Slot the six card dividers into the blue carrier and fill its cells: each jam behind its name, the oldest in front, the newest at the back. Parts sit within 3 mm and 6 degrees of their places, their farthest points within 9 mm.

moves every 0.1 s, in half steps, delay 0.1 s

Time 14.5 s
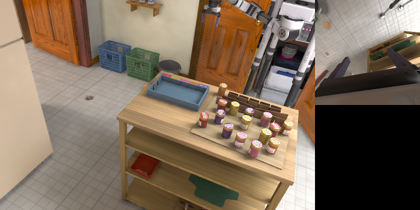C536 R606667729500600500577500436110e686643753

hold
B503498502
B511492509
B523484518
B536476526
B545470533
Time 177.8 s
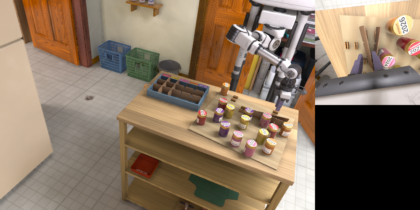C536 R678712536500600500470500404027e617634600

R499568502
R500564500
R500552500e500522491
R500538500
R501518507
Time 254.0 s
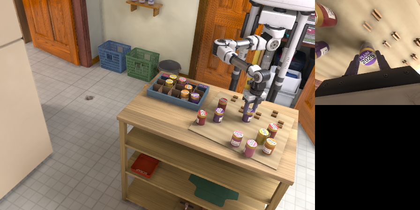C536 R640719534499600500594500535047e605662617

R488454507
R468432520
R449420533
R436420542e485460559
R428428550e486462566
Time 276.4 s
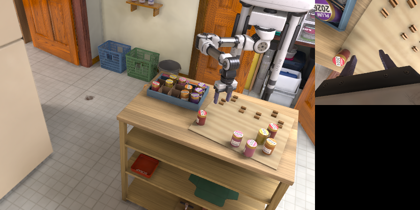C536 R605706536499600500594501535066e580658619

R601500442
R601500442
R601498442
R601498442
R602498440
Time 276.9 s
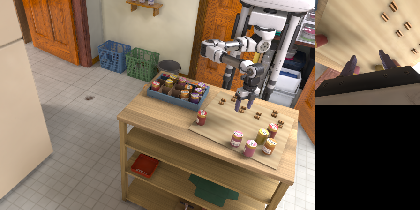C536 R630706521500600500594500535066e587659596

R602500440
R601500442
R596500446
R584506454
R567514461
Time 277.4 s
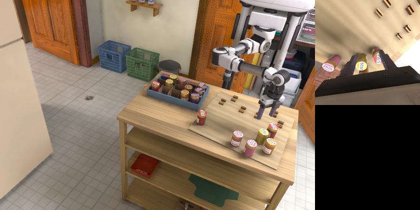C536 R655706507500600500594500535066e601660575

R541520475
R522518486
R506512496
R503504499
Re499460502
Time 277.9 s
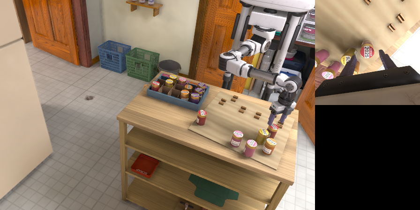C536 R663709502500600500594500535066e605662571

hold
hold
hold
R500526500e497484501
R500548500e496492505
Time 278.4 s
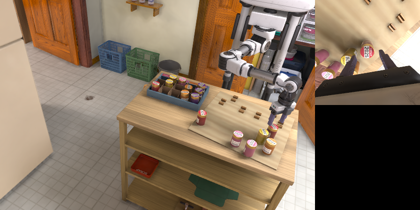C536 R663709502500600500594500535066e605659571

R497550501
R500536500
R500518500
hold
hold
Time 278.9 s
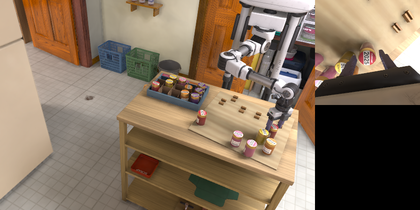C536 R663719502500600500594500535066e605661571

R500500500500500500460
R500500500500500500460
R500500500500500500460
R500500500500500500460
R500500500500500500460
R500500500500500500490
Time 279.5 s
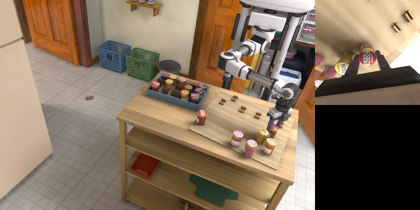C536 R663719502500600500594500535047e605661571

R500498500500500500490
R499484502500500500490
R496468505
R474454517
R451452534
R427458552e447478565
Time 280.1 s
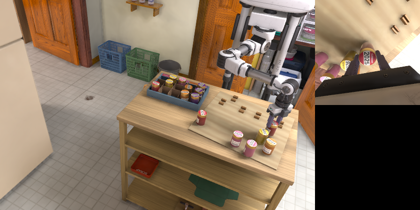C536 R658711505500600499594501535047e601658575

R414470561e443482577
R406476564e444488586
R405478565e448494590
R406476566e454492593
R406478568e459494596
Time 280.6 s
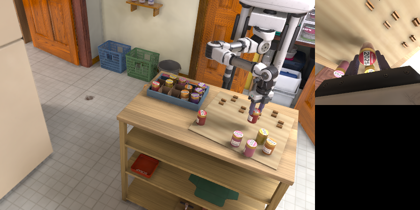C536 R635705521500600499594500535047e587656597

R406476566e465494596
R405476565e472494597
R406478566e478498593
R405476565e483496592
R406476566e488496590
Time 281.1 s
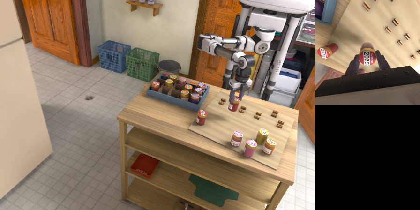C536 R612699538500600499594500535047e580655621

R406480566e494494588
R406478566e501462591
R405476565e505460587
R404478567e508476577
R405484565e509494571
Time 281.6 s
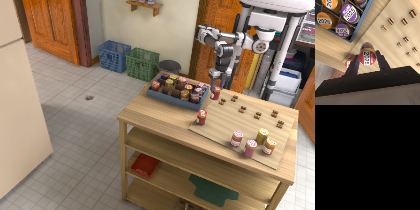C536 R588694555500600500594500535047e580649643

R405490565
R406492568
R406496568e512504554
R404496567e512500545
R405496565e511500538
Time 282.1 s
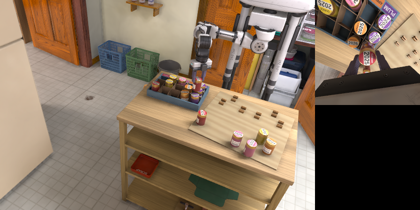C536 R564693571500600500594500535047e582650658

R405496565e511500534
R404496567e508502526
R403496569e509500524
R404494567e505498513
R404496567e502498505
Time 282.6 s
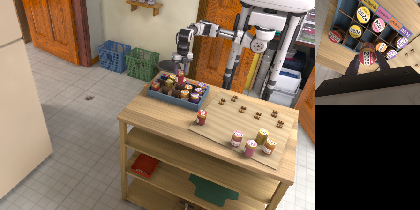C536 R540692588500600500594500535047e584651665

R406496566e500496500
R410498564e497492492
R421506553e496496489
R438514541
R462520524
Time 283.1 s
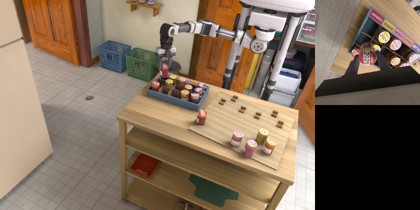C536 R519693603500600500594500535047e584650663

R484520510
R496512500
R500504500
hold
hold
hold
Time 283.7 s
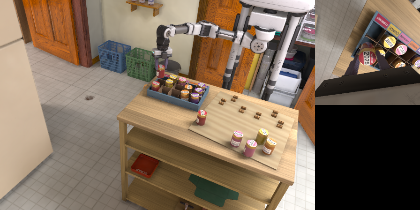C536 R517696604500600500594500535047e584652663

R501524498
R501550498
R500574500e498532504
R499578502
R500572500
R501560498
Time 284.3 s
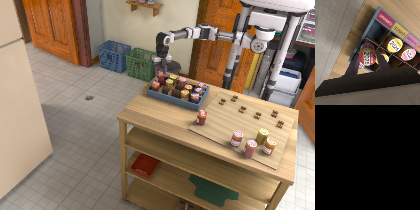C536 R517711604500600500594500535047e584660664

R500536500
R500520500500500500519
hold
hold
hold
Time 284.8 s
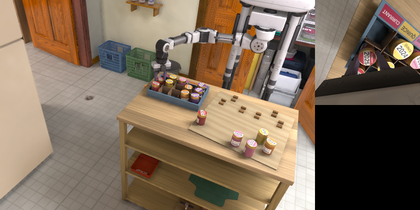C536 R517718604500600500594500535047e584663664

hold
hold
hold
hold
R500484500
R504466497
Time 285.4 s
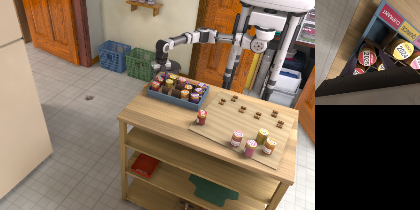C536 R517718604500600500594500535066e584663664

R512450484
R526450464e495472491
R543464437e492478480
R558484415e491490473
R569496402e491500467
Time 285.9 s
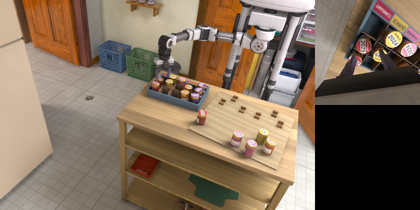C536 R523708595500600500594500535066e583658661

R570498400e487500458
R570498400e488500450
R569496402e487500447
R571498403e489500444
R569496402e491496440
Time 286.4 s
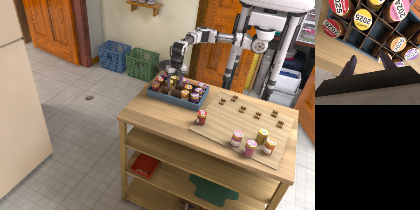C536 R540707571500600500594500535066e580658649

R569496402e492498434
R570496400
R570496400
R569498402
R568496404
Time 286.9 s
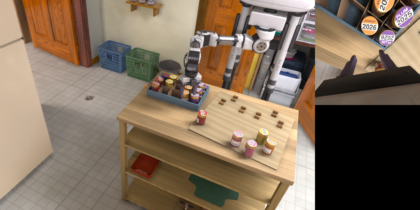C536 R558706546500600500594500535066e579658631

R567498406
R559504417
R547512434
R530518456
R516518476e503490479
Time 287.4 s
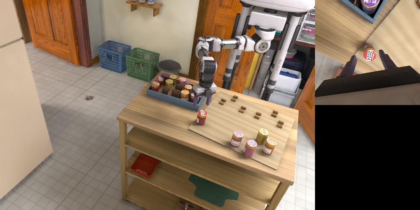C536 R572707526500600500594500535066e581660614

R504512491
R500504500
hold
hold
R500500500
